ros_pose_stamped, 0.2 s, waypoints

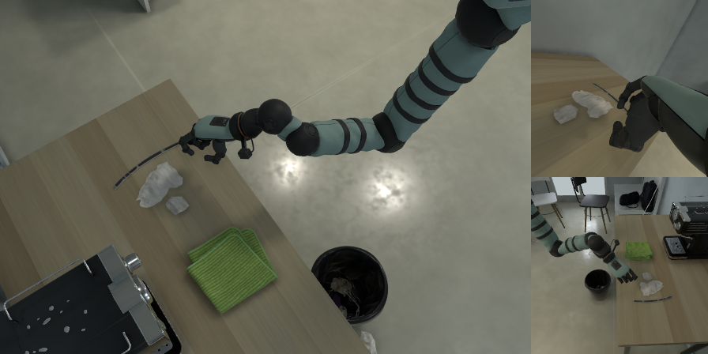R 571 30 802, 38 18 -91, 84 -48 25, 12, tips 15 27 109, 23 65 110, 5 43 74, -11 40 66, -27 38 59. Base. Camera 476 604 1900, -5 -42 -91, -99 12 0
pose: {position: {x: 0.5708, y: 0.0297, z: 0.8023}, orientation: {x: 0.834, y: 0.508, z: 0.214, w: 0.021}}
gripper: {position: 0.0122}
thumb: {thumb_x: 0.0154, thumb_y: 0.0273, thumb_z: 0.1087}
index: {index_x: 0.0226, index_y: 0.0654, index_z: 0.1095}
middle: {middle_x: 0.0050, middle_y: 0.0435, middle_z: 0.0744}
ring: {ring_x: -0.0113, ring_y: 0.0402, ring_z: 0.0662}
little: {little_x: -0.0270, little_y: 0.0376, little_z: 0.0592}
base: {forward: 0.0000, left: 0.0000, turn_left: 0.000}

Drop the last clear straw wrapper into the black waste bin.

pose: {position: {x: 0.6136, y: 0.0046, z: 0.7905}, orientation: {x: 0.855, y: 0.500, z: 0.135, w: 0.015}}
gripper: {position: 0.0125}
thumb: {thumb_x: 0.0154, thumb_y: 0.0274, thumb_z: 0.1086}
index: {index_x: 0.0222, index_y: 0.0655, index_z: 0.1095}
middle: {middle_x: 0.0050, middle_y: 0.0435, middle_z: 0.0746}
ring: {ring_x: -0.0115, ring_y: 0.0401, ring_z: 0.0657}
little: {little_x: -0.0266, little_y: 0.0376, little_z: 0.0580}
base: {forward: 0.0000, left: -0.0004, turn_left: 0.000}
